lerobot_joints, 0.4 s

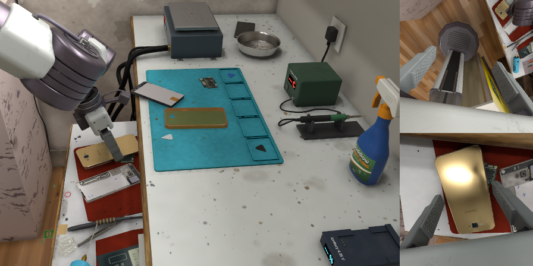R joints 38 33 -69 82 -57 -52 138, 484 -228 24, 25 -13 -96, -42 -91 1, 87. L joints 121 1 -89 128 -71 24 -139, 307 -32 447, 0 0 -100, 0 -100 0, 104. Torso joints 812. Camera -53 -856 676, 66 45 -60, 59 -81 5
{"right_j1.pos": 38.3, "right_j2.pos": 33.5, "right_j3.pos": -68.6, "right_j4.pos": 82.1, "right_j5.pos": -56.9, "right_j6.pos": -52.2, "right_j7.pos": 138.5, "right_grip.pos": 84, "left_j1.pos": 120.5, "left_j2.pos": 1.1, "left_j3.pos": -89.2, "left_j4.pos": 128.2, "left_j5.pos": -71.1, "left_j6.pos": 24.4, "left_j7.pos": -138.5, "left_grip.pos": 100, "t1.pos": 811.6}

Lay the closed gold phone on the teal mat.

{"right_j1.pos": 38.0, "right_j2.pos": 33.3, "right_j3.pos": -69.1, "right_j4.pos": 81.1, "right_j5.pos": -55.0, "right_j6.pos": -51.8, "right_j7.pos": 137.1, "right_grip.pos": 84, "left_j1.pos": 120.5, "left_j2.pos": 1.1, "left_j3.pos": -89.2, "left_j4.pos": 128.2, "left_j5.pos": -71.1, "left_j6.pos": 24.4, "left_j7.pos": -138.6, "left_grip.pos": 100, "t1.pos": 811.7}
